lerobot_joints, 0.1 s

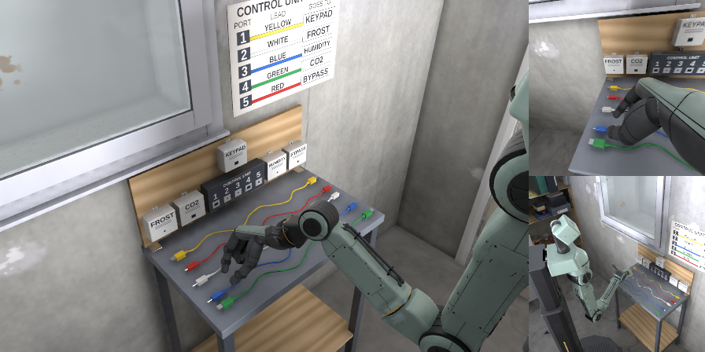R joints -34 -1 123 16 -75 37, 438 371 58, -17 59 -79, 97 24 -3, 9, tips 20 36 149, 21 76 150, 8 52 89, -14 49 80. Torso joints 537. Base. Camera -260 513 834, 78 -25 -58, -32 -95 -1
{"j1.pos": -34.2, "j2.pos": -1.1, "j3.pos": 122.9, "j4.pos": 15.6, "j5.pos": -74.5, "j6.pos": 36.6, "grip.pos": 8, "thumb_x.pos": 19.7, "thumb_y.pos": 35.8, "thumb_z.pos": 148.8, "index_x.pos": 20.9, "index_y.pos": 76.4, "index_z.pos": 150.0, "middle_x.pos": 8.0, "middle_y.pos": 52.3, "middle_z.pos": 89.3, "ring_x.pos": -13.5, "ring_y.pos": 48.6, "ring_z.pos": 79.9, "t1.pos": 536.6, "forward.pos": 0.0, "left.pos": 0.0, "turn_left.pos": 0.0}

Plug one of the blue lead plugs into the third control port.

{"j1.pos": -35.7, "j2.pos": -1.0, "j3.pos": 121.7, "j4.pos": 14.9, "j5.pos": -73.2, "j6.pos": 37.1, "grip.pos": 8, "thumb_x.pos": 19.8, "thumb_y.pos": 35.7, "thumb_z.pos": 148.8, "index_x.pos": 20.7, "index_y.pos": 76.7, "index_z.pos": 150.0, "middle_x.pos": 7.9, "middle_y.pos": 52.4, "middle_z.pos": 88.7, "ring_x.pos": -13.5, "ring_y.pos": 48.7, "ring_z.pos": 80.3, "t1.pos": 536.6, "forward.pos": 0.0, "left.pos": 0.0, "turn_left.pos": 0.0}
